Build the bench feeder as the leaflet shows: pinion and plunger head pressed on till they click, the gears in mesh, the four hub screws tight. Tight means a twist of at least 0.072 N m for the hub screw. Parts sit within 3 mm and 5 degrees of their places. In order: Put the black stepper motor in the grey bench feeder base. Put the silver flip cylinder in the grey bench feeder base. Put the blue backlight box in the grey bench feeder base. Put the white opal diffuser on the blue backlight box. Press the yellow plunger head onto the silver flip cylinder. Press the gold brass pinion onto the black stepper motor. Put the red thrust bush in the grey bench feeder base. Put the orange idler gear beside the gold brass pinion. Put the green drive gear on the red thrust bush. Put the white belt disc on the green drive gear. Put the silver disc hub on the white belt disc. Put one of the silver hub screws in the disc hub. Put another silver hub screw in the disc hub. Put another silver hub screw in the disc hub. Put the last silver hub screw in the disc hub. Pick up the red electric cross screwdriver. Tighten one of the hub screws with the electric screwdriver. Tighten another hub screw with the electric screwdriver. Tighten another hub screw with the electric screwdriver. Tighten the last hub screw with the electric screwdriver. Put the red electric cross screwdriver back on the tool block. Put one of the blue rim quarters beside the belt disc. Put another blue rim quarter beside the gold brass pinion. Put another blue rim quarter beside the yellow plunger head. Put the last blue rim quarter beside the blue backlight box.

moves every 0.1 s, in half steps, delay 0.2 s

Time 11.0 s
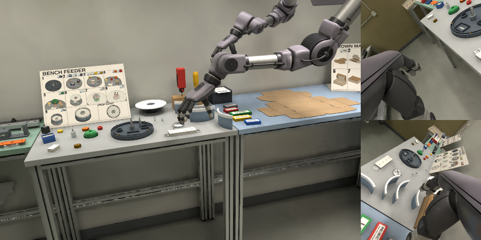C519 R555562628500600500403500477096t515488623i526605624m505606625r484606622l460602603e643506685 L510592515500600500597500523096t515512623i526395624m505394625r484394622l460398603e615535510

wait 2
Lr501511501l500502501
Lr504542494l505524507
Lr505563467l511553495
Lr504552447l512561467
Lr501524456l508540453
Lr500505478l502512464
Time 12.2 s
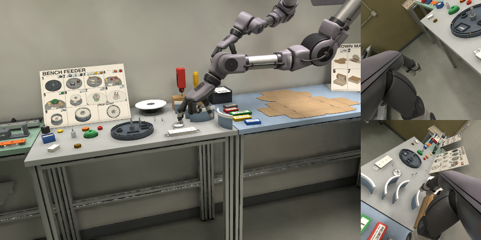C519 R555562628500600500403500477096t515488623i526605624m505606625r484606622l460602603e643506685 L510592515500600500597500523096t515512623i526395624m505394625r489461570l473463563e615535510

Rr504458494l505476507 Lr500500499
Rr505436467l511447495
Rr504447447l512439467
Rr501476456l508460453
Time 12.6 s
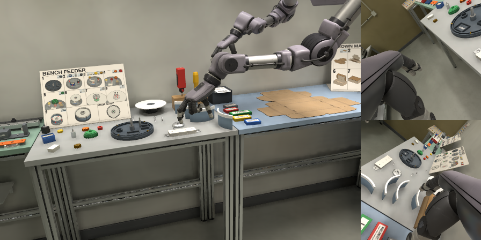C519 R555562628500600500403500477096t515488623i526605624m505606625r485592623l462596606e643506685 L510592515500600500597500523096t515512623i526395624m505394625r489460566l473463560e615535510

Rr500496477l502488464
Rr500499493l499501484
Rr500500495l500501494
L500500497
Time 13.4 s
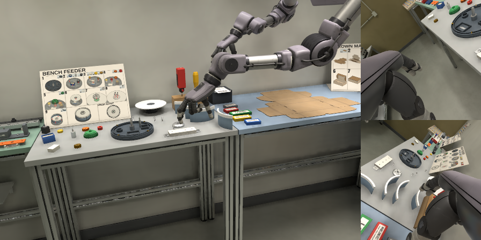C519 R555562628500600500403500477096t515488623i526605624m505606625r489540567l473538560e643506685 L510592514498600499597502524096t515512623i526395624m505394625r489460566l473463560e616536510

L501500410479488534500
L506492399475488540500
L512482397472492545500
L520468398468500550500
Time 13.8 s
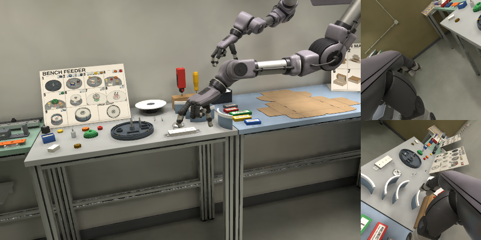C519 R555562628500600500403500477096t515488623i526605624m505606625r489540566l473537560e643506685 L508592498480597486592523531096t515512623i526395624m505394625r489460566l473463560e622540506

L527452411466508551500
L528430425469518555500
L531412443473530556500
L540406464479544554500
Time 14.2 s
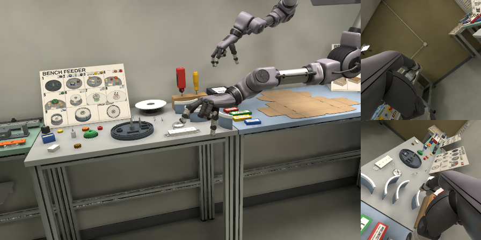C519 R555562628500600500403500477096t515488623i526605624m505606625r489540566l473537560e643506685 L511584475448579467577560522096t515512623i526395624m505394625r489460566l473463560e636546498

L551414488487556543500
L563430509492566529500
L576450530495574509500
L586476539495574494500
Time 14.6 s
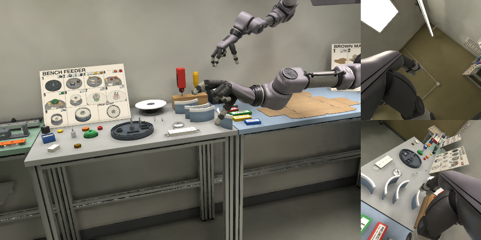C519 R555562628500600500403500477096t515488623i526605624m505606625r489540566l473537560e643506685 L520563468413546484548587488096t515512623i526395624m505394625r489460566l473463560e655547480

L593500539496568478500
L599514532494564466500
L601524523494556459500
L597528514491546456500
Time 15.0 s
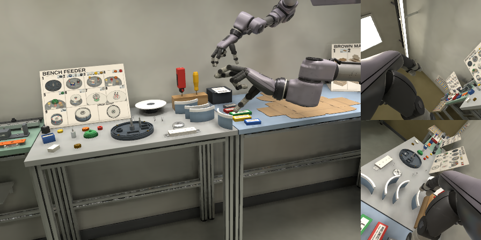C519 R555562628500600500403500477096t515488623i526605624m505606625r489540566l473537560e643506685 L536559476417550523541584464096t515512623i526395624m505394625r489460566l473463560e664544469

L588526505490536457500
L572522498492526463500
L556518494492518471500
L536510495494512479500
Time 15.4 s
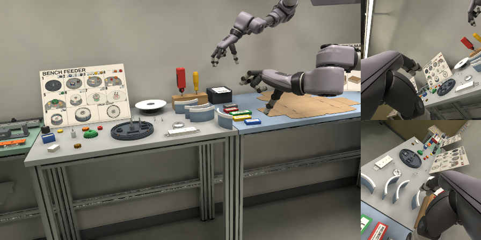C519 R555562628500600500403500477096t515488623i526605624m505606625r489540566l473537560e643506685 L558565480448574543548567443096t515512623i526395624m505394625r489460566l473463560e672538458

L517504499497506490500
hold
hold
hold
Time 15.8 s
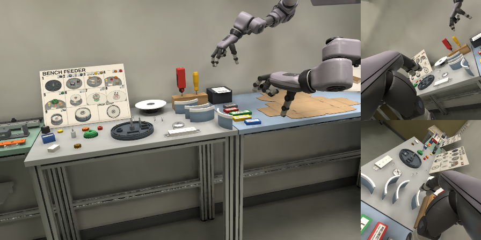C519 R555562628500600500403500477096t515488623i526605624m505606625r489540566l473537560e643506685 L568568479464583543552556436096t515512623i526395624m505394625r489460566l473463560e675535454

hold
R500508500e500508500 L500508500e500508500
R500524500e500524500 L500524500e500524500
R500540500e504546495 L500540500e498538501
R500548500e509562488 L500548500e498544501
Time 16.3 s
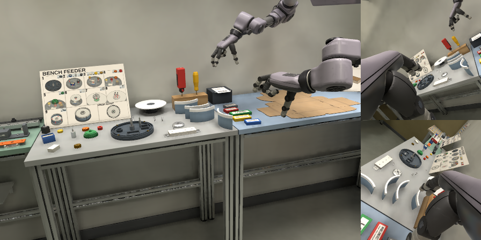C519 R555563628500600500403500477096t515488623i526605624m505606625r489540566l473537560e644509685 L568570480464583543552556436096t515512623i526395624m505394625r489460566l473463560e675538454

R499544498e505554491 L500544500e498542501
R500536500e493530508 L500536500e500540497
R500520500e488506514 L500520500e501526494
Re493498508
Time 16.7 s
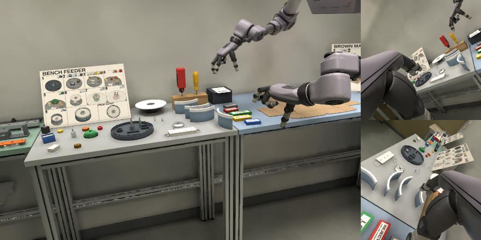C519 R555572628500600500403500477096t515488623i526605624m505606625r489540566l473537560e645518683 L568579479464583543552556436096t515512623i526395624m505394625r489460566l473463560e675545455

hold
hold
hold
R499500498500498500500 L499502498
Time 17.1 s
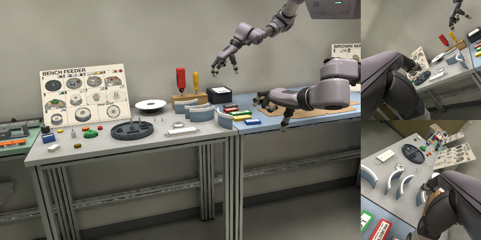C519 R555574628500600500403500477096t515488623i526605624m505606625r489540566l473537560e643519685 L568581479464583543552556436096t515512623i526395624m505394625r489460566l473463560e675548454

R497500490497490500500t500501500 L497506487498498497500t500499500
R492498481495482496500t500508502i500496501m500496500r500500499l500500499 L496510475495494494500t500492502i500504501m500504500r500500499l500500499
R489494476494478495500t500501500i500499500m500499500 L495512471495492494500t500499500i500501500m500501500r500499500
R489492476494476495500t500502501i500496501m500496500 L495512471495494494500t500498501i500504501m500504500r500500501
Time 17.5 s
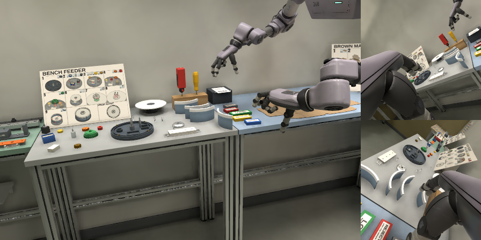C519 R555574627501600499404500472096t515489623i526605624m505606625r489540566l473537560e642519685 L568582478465584542554554436096t515511623i526395624m505394625r489460566l473463560e674548453

R490492475493476498500t500503500i500495500m500495500 L495512471494494492500t500497500i500505500m500505500r500500501
R489490473493476501500t500507501i499493501r500500501 L494512469494494492500t500493501i499507501l500500501
R491490472490476500500m500495500 L494512469494494492500m500505500
R489488473490476500500t500505500i500496500m500495500l500500501 L495512471495492494500t500495500i500504500m500505500
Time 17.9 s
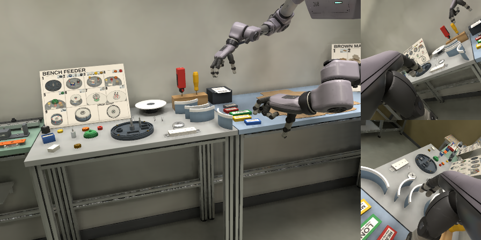C519 R552573621504600494410501456091t515493624i525599626m505601625r489540566l473537559e637520684 L566585471468587537560549437091t515507624i525401626m505399625r489460567l473463559e673547452

R489484473490478503500t500504500m500495500 L495512474495492494500t500496500m500505500
R491482472490476503500i500497500m500495500 L497512470494494492500i500503500m500505500
R489480473491476505500t500504500i500496500m500495500 L495512471495494494500t500496500i500504500m500505500
R489478473489478506500t500504500m500495500 L494512472495492494500t500496500m500505500
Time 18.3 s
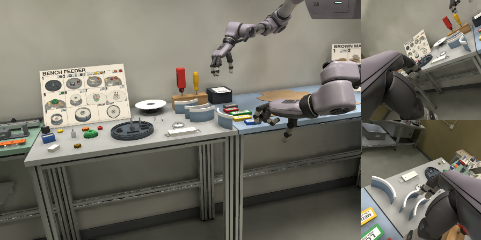C519 R550570614504599488420496440079t515500625i525594626m505595625r489540566l473537560e632520684 L566588464471590532566543438079t515500625i525406626m505405625r489460567l473463560e671546451

R492476471488478507500i500497500m500495500 L495514471494492492500i500503500m500505500
R491474472488478507500t500504500i500497500m500495500 L495512471494494492500t500496500i500503500m500505500
R490472470486478508500t500504500i500496500m500495500 L494512469495494494500t500496500i500504500m500505500
R491470469486478511500t500505500i500495500m500495500 L494512469495494494500t500495500i500505500m500505500
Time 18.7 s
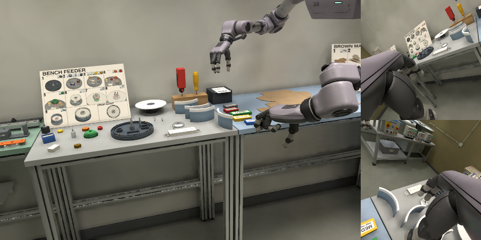C519 R548565608502598481432487428070t515504625i524590626m505589625r489540566l473537560e628520684 L564590458474593527571537440070t515496625i524410626m505411625r489460567l473463560e669546451

R494468472486480511500m500495500 L495514471494494492500m500505500
R492466473487480510500t500505500i500495500m500495500 L494512472494492492500t500495500i500505500m500505500
R492464473486480511500m500495500 L495512471494492492500m500505500
R494464472484482512500t500505500i500495500m500495500 L497512470492494493500t500495500i500505500m500505500
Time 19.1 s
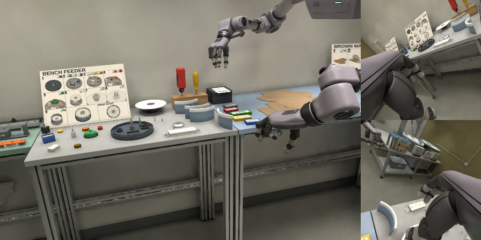C519 R546559602499596472444476420061t515508625i524585626m505584625r489540567l473537560e625519684 L563593452478595523575531442061t515492625i524415626m505416625r489460567l473463560e667546450

R494460472485482514500i500496500m500495500 L494514469492494493500i500504500m500505500
R494458472485482514500t500504500i500495500m500495500 L493516465494492492500t500496500i500505500m500504500
R494450469481480518500t500504500i500495500m500497500 L491522449491488489500t499496500i500505500
R493442468478480520500t500504500i500496500 L487530431488484484500t499496500
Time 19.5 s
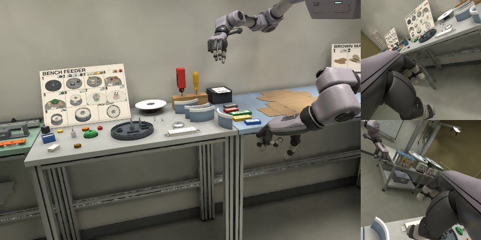C519 R544550596494592462459463416050t515513625i523580626m505577625r489540567l473537560e621518683 L562596445482597517579524444050t516487625i523420626m505423625r489460567l473463560e663546451

R495450474482484516500m500498500 L484532424485482481500t500495499i500503499m500503499r500500499l500500499
R497462480487488513500t500509499i500495499m500495499r500500498l500500498 L484532424485482481500t501487498i499507499m500506499r500500497l500500497
R499478488491492507500t499501500i500499500m500501500r500500499l500500499 L487528434487486483500t500499500i500501500m500500501r500500499l500500499
R498494497t499500500m500502500 L492520453489490489500m500498501r500500501l500500501
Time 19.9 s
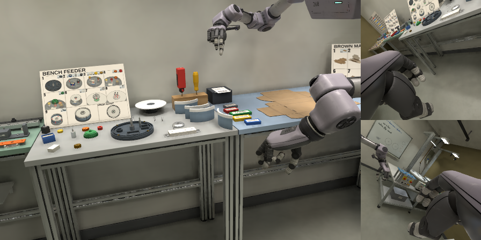C519 R543538588488584448479446418041t516518625i523575626m505574625r489540566l473537560e615517683 L560603429493600506588509454040t515481624i523425625m505426625r489460566l473462560e651546451

Rr500500501l500500501 L496510475494494495500
Rt500499500 L499504493i500498500r500500501l500500501
hold
hold
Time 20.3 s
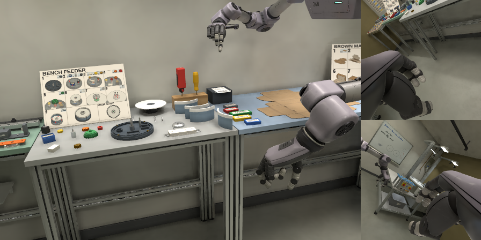C519 R542536587487583445482444419040t515519625i523574626m505575625r489540566l473537559e615517683 L558606420500600501591500459040t515480624i523426625m505426626r489460566l473463560e645545452

hold
B502502497
B504506493
B508510487
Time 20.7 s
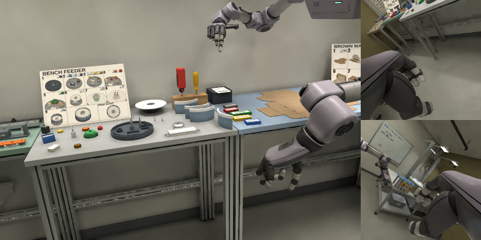C519 R542536587487583445482444419040t515519624i523574626m505575625r489540566l473537560e615517683 L558607420500600500591500459040t515481624i523425625m505425626r489460566l473463560e645545452

B511515482
B515519477
B518523472
B520526467
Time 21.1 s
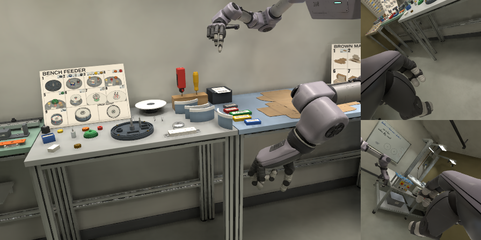C519 R542536587485583446479444420040t515519624i523574626m505575625r489540566l473537560e617517679 L551607419500600500590500456040t515481624i523425625m505425626r489460566l473463560e639545448

B523529462
B527533457
B530536454
B533540450
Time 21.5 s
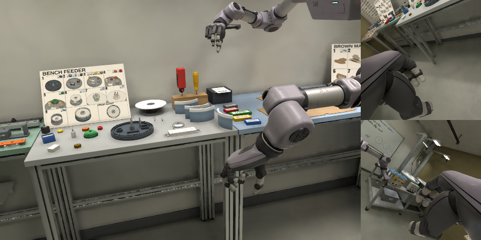C519 R538536586479583448469444423040t515519624i523574626m505575625r489540566l473538560e625517667 L529607418500600500584500446040t515481624i523425625m505425626r489460566l473463560e616545434

B535542446
B536544443
B539547439
B541549437
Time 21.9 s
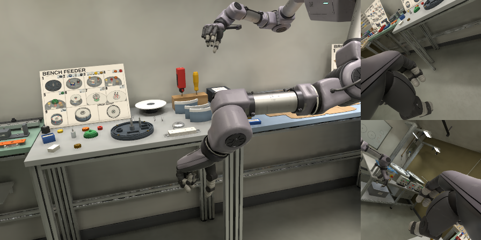C519 R534536584472583451459444428040t515519624i523574626m505575625r489540566l473537560e630517655 L501607419500600500576500435040t515481624i523425625m505425626r489460566l473463560e594545425

B543550435
B544551433
B545553430
B547555428
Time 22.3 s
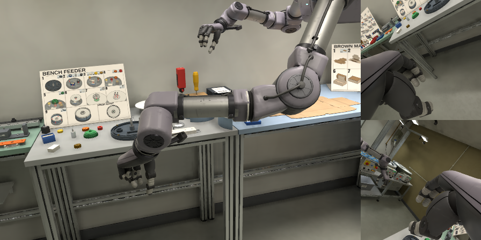C519 R527536583462583458445444439040t515519624i523574626m505575625r489540566l473538560e637517629 L459607430500600500560500420040t515481624i523425625m505425626r489460566l473463560e546545415

B547555428
B547555428
B547556427
B548556427
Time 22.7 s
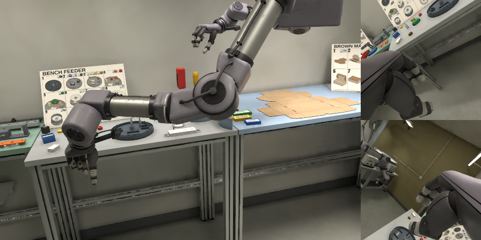C519 R520536584454583467433444452040t515519624i523574626m505575625r489540566l473537560e637517604 L420607449500600500541500409040t515481624i523425625m505425626r489460566l473463560e501545416

B548556427
B547555428
B546554429
B546553430
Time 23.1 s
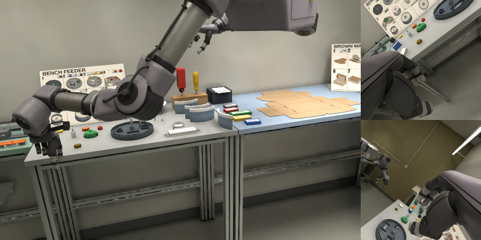C519 R514536586448583477425444466040t515519624i523574626m505575625r489540566l473537560e634517586 L390607473500600500523500403040t515481624i523425625m505425626r489460566l473463560e468545423

B544552432
B542551434
B539547439
B537545442
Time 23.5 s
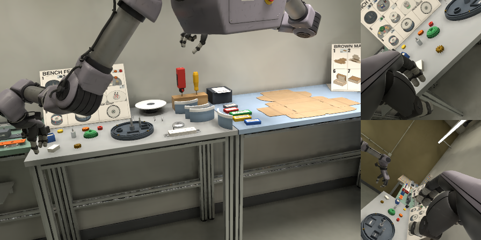C519 R507536591444582490419443485040t515519624i523574626m505575625r489540566l473538560e623517559 L360606510500600500499500400040t515481624i523425625m505425626r489460566l473463560e420545445

B536543444
B534540448
B531538452
B528535456
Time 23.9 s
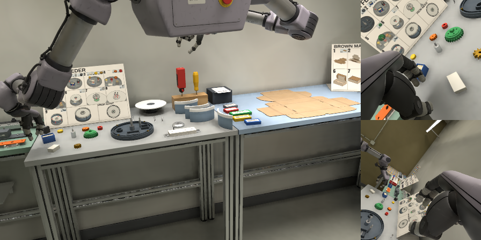C519 R504536594443582498418443498040t515519624i523574626m505575625r489540566l473538560e615517547 L346606537500600500483500401041t515481624i523425625m505425626r489460566l473463560e399545460

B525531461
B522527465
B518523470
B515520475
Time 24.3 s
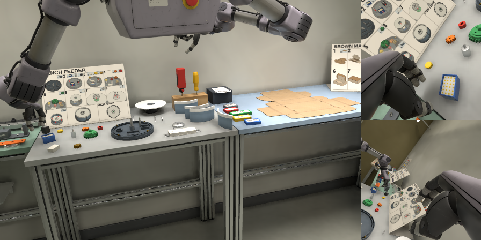C519 R501536598444583507418444510040t515519624i523574626m505575625r489540566l473538560e602517535 L336607565500600500469500405041t515481624i523425625m505425626r489460566l473463560e375545483

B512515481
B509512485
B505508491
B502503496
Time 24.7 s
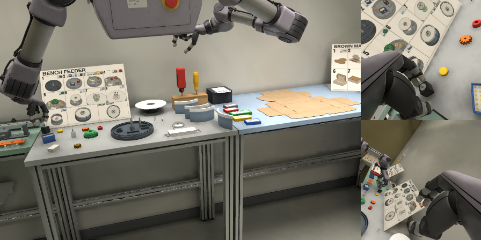C519 R500536600445583511419444516040t515519624i523574626m505575625r489540566l473538560e597517530 L333607578500600500462500407041t515481624i523425625m505425626r489460566l473463560e367545493

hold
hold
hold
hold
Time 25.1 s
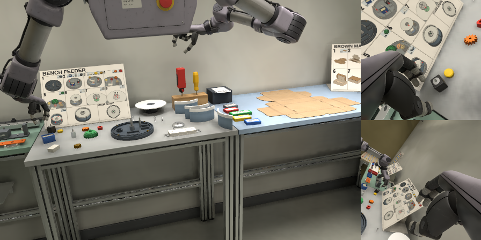C519 R500536600445583511419444517040t515519624i523574626m505575625r489540566l473538560e597517529 L333607581500600500461500408041t515481624i523425625m505425626r489460566l473463560e367545494

R500528500 L503500510
R500558500 L503500520500502500500
R497580500 L503498523
R500594500 L503496520500502500500
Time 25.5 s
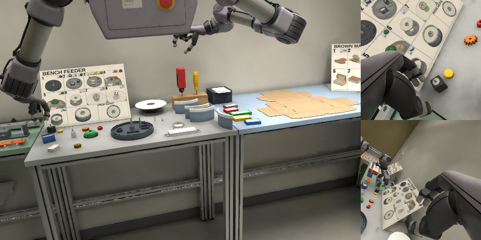C519 R500540600445583511419444517040t515519624i523574626m505575625r489540566l473538560e594524527 L334607582500600500461500408041t515481624i523425625m505425626r489460566l473463560e367545497

R500608497
R499604498
R499598498 L500502500
R500588500
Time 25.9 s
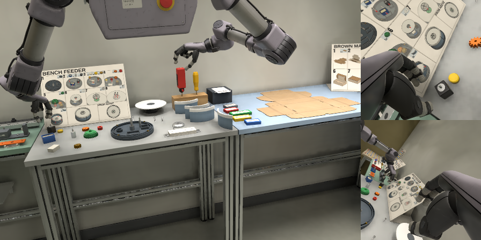C519 R500558600444582511419443517040t515519624i523574626m505575625r489540566l473537560e585536522 L334606585500600500460500408041t515481624i523425625m505425626r489460566l473463560e368544500

R501570502
R500548500
R500526500
hold
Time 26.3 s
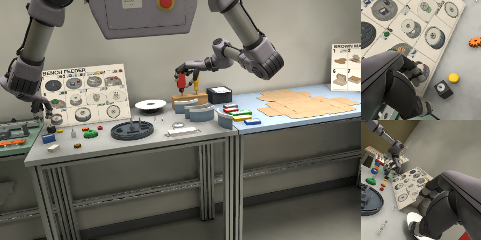C519 R499578600444582511419443517040t515519624i523574626m505575625r489540566l473537560e574547517 L334606585500600500460500408041t515481624i523425625m505425626r489460566l473463560e368545500

hold
hold
hold
L516500498500498500500
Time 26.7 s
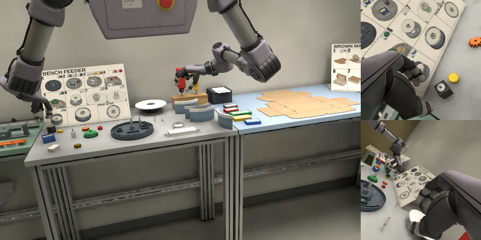C519 R499581600445583511419444517040t515519624i523574626m505575625r489540566l473537560e572548517 L334606585500600500460500408041t515481624i523425625m505425626r489460566l473463560e368545500

L534498494501496502500
L539500492500494500500
L532500495500494500500
L517500499
